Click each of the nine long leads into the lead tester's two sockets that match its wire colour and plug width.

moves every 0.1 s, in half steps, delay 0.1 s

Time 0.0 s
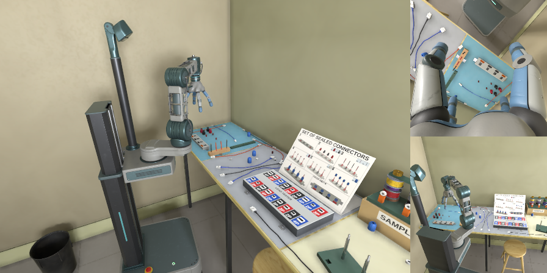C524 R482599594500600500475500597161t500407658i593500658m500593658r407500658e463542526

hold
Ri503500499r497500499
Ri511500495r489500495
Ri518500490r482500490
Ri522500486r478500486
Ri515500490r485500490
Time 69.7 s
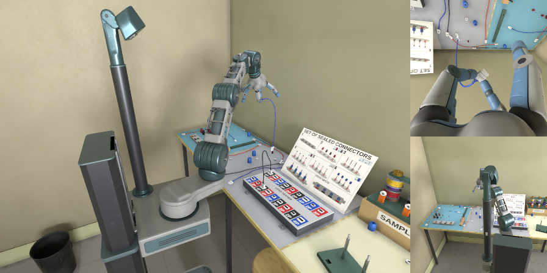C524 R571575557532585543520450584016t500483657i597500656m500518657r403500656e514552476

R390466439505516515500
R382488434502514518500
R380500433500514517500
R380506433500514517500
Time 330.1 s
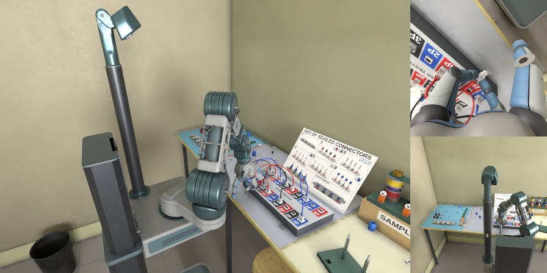C524 R547670473524597510459500591009t500487657i601500654m500514657r398500654e510553425

R498510499t500502499i509500495m500496498r492500495
R498510499i507500496r493500495
R500510500i506500496r494500496
R498512499i505500497r495500497
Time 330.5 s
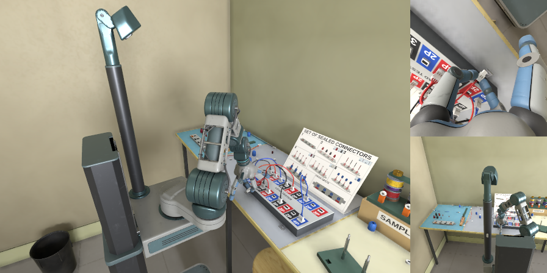C524 R546672473524597510459500591009t500486657i610500649m500514657r389500648e510553426

R498512499i504500497r496500497
R498510499i503500498
R500510500r498500498
R501512498499500502500
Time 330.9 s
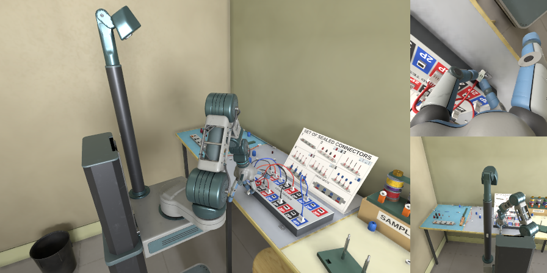C524 R546674473524597510459500591009t500486657i615500646m500514657r386500646e511554427

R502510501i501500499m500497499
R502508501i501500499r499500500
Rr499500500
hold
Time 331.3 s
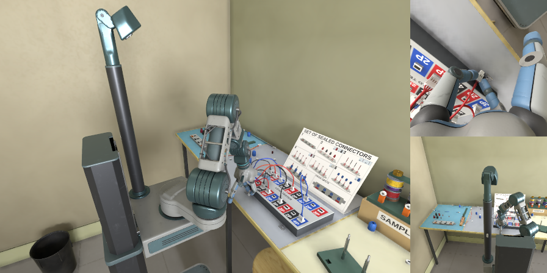C524 R546676473523597510459500591010t500486657i616500645m500515658r384500645e512555428

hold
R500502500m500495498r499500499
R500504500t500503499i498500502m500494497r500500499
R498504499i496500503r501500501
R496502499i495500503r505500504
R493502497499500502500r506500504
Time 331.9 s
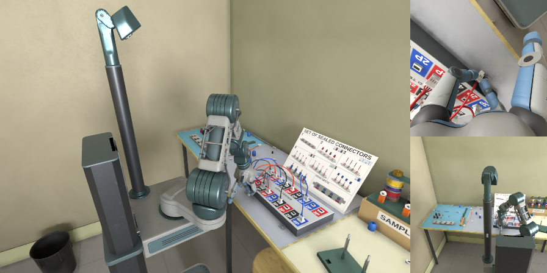C524 R546676473523597510459500591009t500486657i614500647m500514657r384500645e512555428

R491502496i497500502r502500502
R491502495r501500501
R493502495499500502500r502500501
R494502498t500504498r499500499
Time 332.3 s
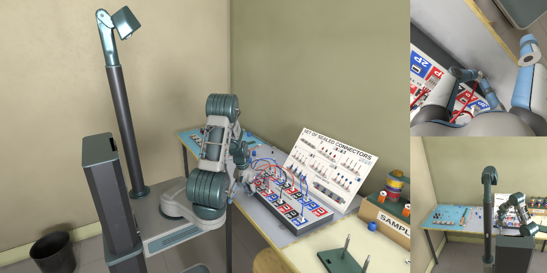C524 R545676472522597510459500591009t500486657i610500649m500514657r387500648e511555428

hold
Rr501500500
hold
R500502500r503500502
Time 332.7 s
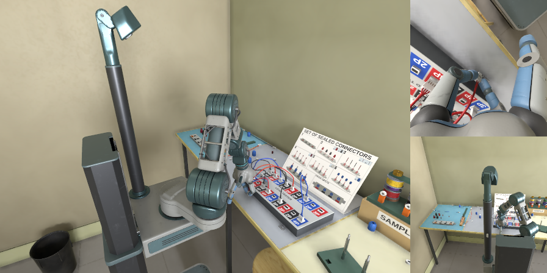C524 R544676472522597510459500591009t500486657i610500649m500514657r389500648e511555428

R500500500t500506497i497500502m500491496r504500503
R500494500501500498500i494500504r506500504
R500490500i493500504r507500504
R500488500501500498500i494500503r506500503
